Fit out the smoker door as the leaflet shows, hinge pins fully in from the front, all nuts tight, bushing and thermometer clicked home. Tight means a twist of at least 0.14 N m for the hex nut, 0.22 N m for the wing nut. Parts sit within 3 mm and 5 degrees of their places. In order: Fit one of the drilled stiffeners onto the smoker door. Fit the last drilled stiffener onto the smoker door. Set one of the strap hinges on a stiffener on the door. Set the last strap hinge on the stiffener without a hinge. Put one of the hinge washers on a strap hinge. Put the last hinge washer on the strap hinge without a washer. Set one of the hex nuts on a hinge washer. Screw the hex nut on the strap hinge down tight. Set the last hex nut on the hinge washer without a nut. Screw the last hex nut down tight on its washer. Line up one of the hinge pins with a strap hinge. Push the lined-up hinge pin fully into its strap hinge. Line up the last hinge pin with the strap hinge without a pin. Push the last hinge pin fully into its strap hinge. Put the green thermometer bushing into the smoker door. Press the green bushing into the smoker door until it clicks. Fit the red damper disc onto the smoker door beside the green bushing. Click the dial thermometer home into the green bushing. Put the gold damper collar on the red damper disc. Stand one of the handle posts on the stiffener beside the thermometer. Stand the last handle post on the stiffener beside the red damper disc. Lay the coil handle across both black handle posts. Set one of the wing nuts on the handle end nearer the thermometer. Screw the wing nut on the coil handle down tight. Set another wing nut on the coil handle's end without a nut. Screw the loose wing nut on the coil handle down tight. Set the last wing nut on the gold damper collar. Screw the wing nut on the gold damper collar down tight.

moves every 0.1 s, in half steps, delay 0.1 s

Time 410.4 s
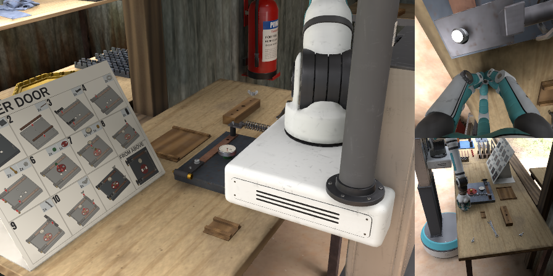C526 R571670586500600500515500599013t500491646i511497647m511514647r489514647l489497647e563519535

hold
R500496498
R500488498
R500474498
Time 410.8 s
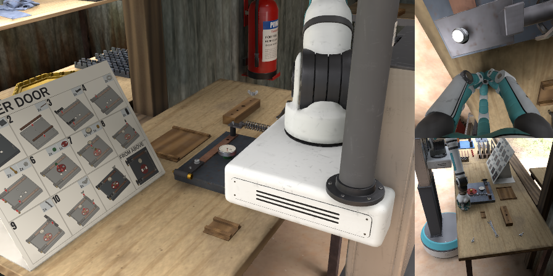C526 R571669586500600500515500599013t500491646i511497647m511514647r489514647l489497647e563519535

R498456498
R498440498500496500500
R500426498500472500500
R500418498500446500500
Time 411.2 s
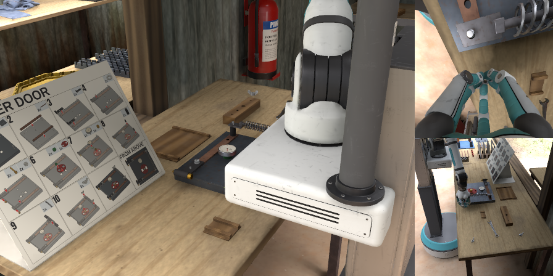C526 R571659586500600500511500599013t500491646i511497647m511514647r489514647l489497647e562513530

R494426499500426500500t500510495i486503492m490490493r510490493l514502492
R484440501500416500500
R465460505498410498500
R451476508498410498500t500510494i486502492l514504491
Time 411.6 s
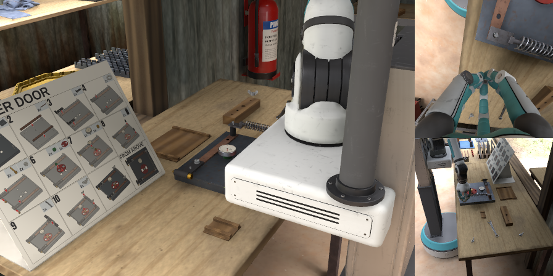C526 R569645586500600501456499590013t500491647i511497647m510514647r489515647l489496647e560505521

R439490511500410500500
R433496512500410500500i486504491
R429498514500410500500
R429498514500410500500
